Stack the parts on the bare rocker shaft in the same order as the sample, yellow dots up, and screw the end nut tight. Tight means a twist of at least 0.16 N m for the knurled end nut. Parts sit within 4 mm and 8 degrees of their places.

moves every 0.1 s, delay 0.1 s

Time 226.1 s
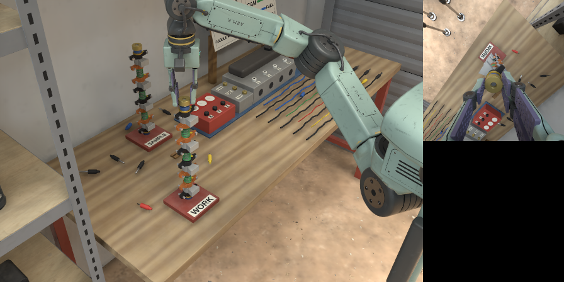C538 R484646486501600500401501512030e567619492

R500500500500554500500
R500500500500555500500e503495497
R500500500500554500500e501499499
R499500500500554500500e500499499
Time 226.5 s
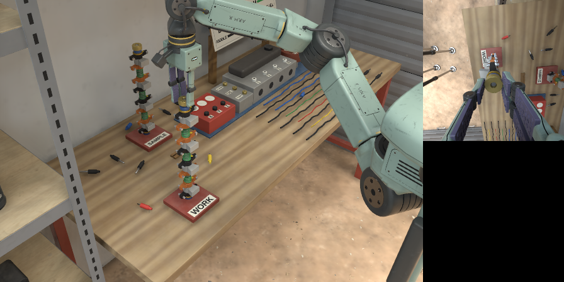C538 R484646486500600499438501578030e569614491

R499500500500554500500e499501501
R499500500500556500500
R500500500500554500500e499502501
R500500500500555500500
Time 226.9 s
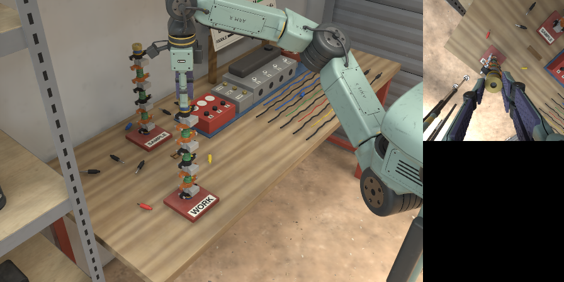C538 R484646486500600499510501599030e569614490

R500500500500554500500e499502501
R500500500500555500500e499502502
R500500500500555500500
R500500501500555500500e500499500
